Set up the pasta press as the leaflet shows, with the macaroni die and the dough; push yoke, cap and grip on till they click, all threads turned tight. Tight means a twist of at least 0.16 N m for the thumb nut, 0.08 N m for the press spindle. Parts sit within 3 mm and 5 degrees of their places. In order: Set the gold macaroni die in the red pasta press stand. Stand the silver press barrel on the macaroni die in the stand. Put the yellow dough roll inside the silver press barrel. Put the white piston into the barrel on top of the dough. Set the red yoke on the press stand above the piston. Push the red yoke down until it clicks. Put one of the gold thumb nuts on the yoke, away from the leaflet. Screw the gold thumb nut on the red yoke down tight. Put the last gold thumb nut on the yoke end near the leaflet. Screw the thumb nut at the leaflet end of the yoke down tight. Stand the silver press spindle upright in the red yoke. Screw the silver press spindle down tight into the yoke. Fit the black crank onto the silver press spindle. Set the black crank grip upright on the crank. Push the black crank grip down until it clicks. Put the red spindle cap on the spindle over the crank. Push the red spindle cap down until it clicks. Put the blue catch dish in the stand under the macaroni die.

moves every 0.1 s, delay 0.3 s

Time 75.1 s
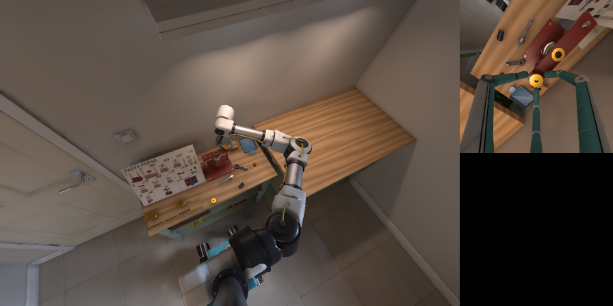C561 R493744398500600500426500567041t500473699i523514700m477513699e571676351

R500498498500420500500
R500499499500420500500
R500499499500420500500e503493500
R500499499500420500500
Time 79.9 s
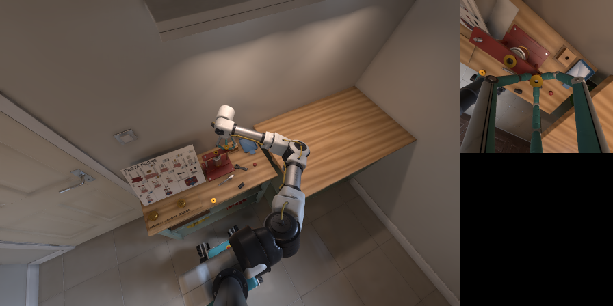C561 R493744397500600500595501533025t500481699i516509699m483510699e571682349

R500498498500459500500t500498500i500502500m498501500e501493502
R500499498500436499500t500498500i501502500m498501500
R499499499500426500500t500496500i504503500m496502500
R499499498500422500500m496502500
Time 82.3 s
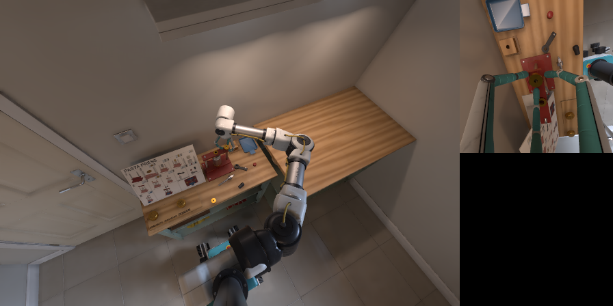C561 R493744397500600500492500400041t500473700i523513700m477513699e572671351

R500499499500463501500t500512500i490494500m510494500
Rt500504499i496497499m504498499
Rt500509496i490494496m510494496
R499499498t500517493i481488491m520489491
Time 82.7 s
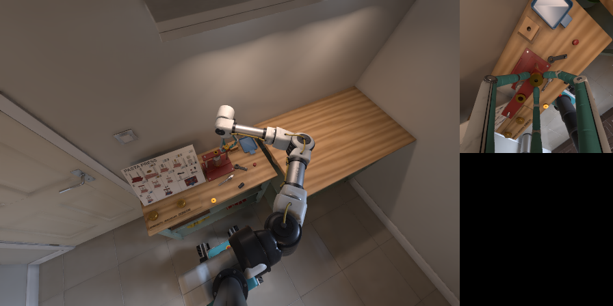C561 R493744397500600499558500419028t500480700i518510700m482510699e572670351

R499498498t500520493i477485490m524487490
hold
hold
R499498498501524500500
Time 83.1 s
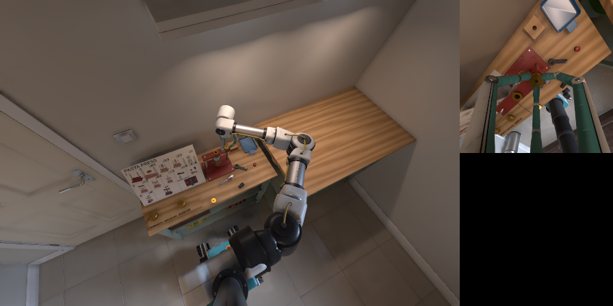C561 R493744397499600499563500422025t500481699i515510699m484510698e573670351

R499498498501549500500m522486491e502501499
R499498498500568500500
R500498498500576500500
R500498498500579500500
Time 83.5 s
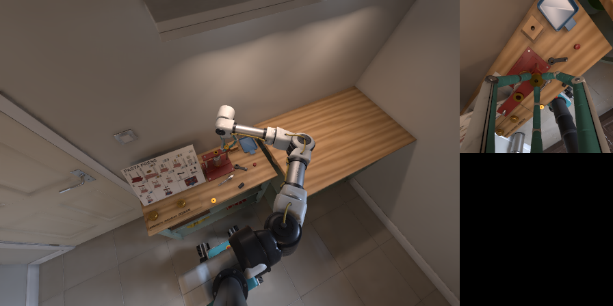C561 R492744397499600500546500411025t500481699i516509699m485511698e573671351

R500498498500580499500m520484491e500504499
R500498498500580500500
R500498498500580500500
R500498498500580500500
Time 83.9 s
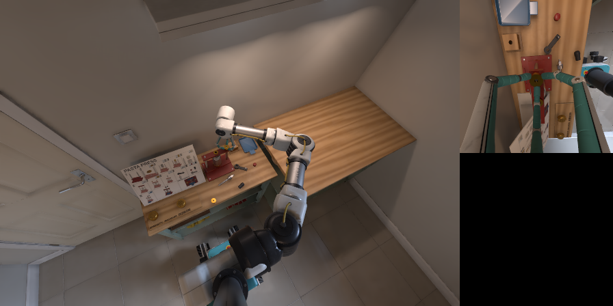C561 R493744397499600500463500407025t500481699i516509699m485510698e573672351

R500498498500580500500e498505500
R500498498500580500500
R500498498500580500500
R500498498500580500500
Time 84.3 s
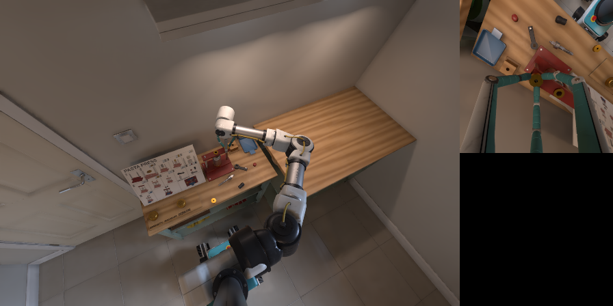C561 R493744397500600501404500471025t500481699i516510699m484510698e572674351

R500498498500580500500e499505499
R500498498500580500500
R500498498500580500500i479485490m520483490
R500498498500580500500
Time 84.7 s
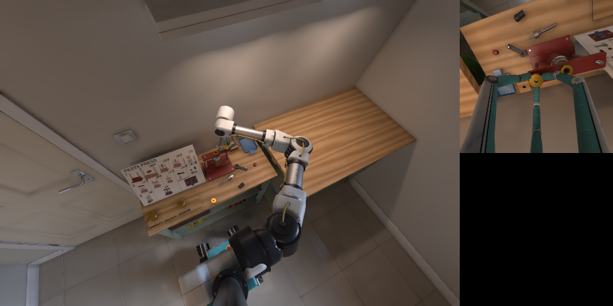C561 R493744397500600500417500556025t500481699i516510699m484510698e572676350

R500498498500580500500
R500498498500580500500e499506499
R499498497500580500500
R499498498500580500500
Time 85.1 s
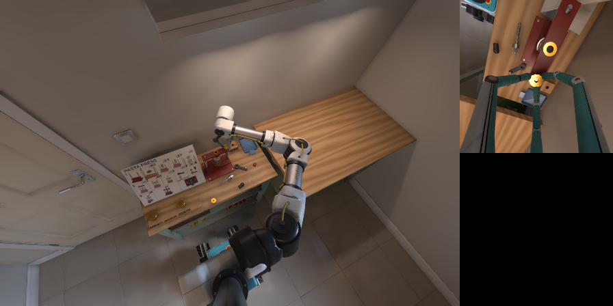C561 R493744397500600500491500600025t500481699i516509699m485510698e571679350

R499498498500580500500
R499498498500580500500e499507498
R499497498500577500500t500514495i483489493m515487493
R499497498501559500500t500505498i494496498m505495498
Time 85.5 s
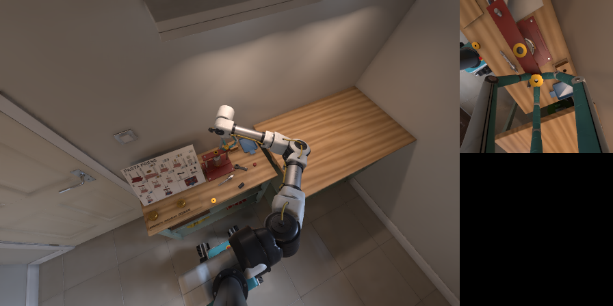C561 R493744397500600499572500570025t500481699i516509698m485510698e570681350

R499498498501533500500t500499500i501500500m499500500
R499498498500494500500t500499500i501501500m499501500
R499498498500459500500t500499500i501501500m498501500
R499498498500436500500t500498500i501501500
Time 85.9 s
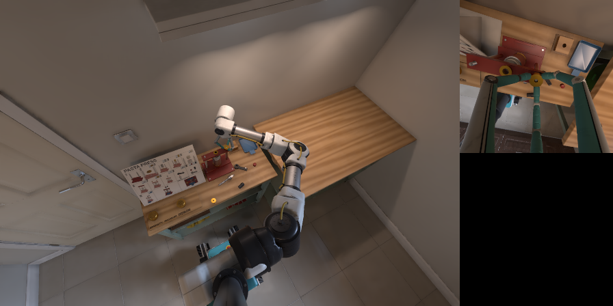C561 R493744397500600500600500508027t500480699i518510699m484510698e570683349

R499498498500425500500t500496500i504501500m496502500e503490502
R500499498500422500500t500495500i504502500m496502500
R500498499500421500500m496501501
R500499499500420500500t500498501
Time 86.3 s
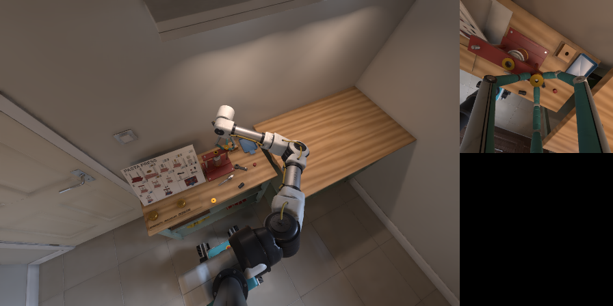C561 R492744397500600499581500559033t500477699i520511699m481512698e570681350

R500499499500420500500m498500501
R500499499500420500500e503491501
R499498499500420500500
R499498498500420500500
